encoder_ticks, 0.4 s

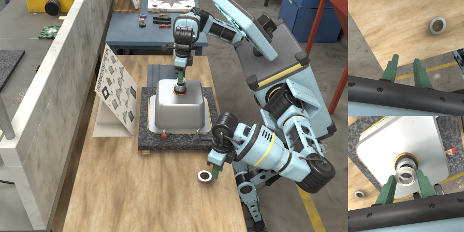R joints 143 13 -86 90 -71 99 94, 474 -10 253, 0 -1 -100, -26 -97 1, 43. L joints 149 92 -96 116 99 -109 -6, 371 486 190, 0 0 -100, -53 -85 0, 31. Torso joints 317. Base. Camera 580 1259 1076, -5 -77 -63, -100 4 3
3675,2200,1075,3075,1246,3177,3118,43,3745,3094,960,3371,3170,813,1980,31,317,0,0,2048

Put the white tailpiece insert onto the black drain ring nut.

3668,2205,1071,3084,1239,3169,3119,36,3745,3094,960,3371,3170,813,1980,31,317,0,0,2048
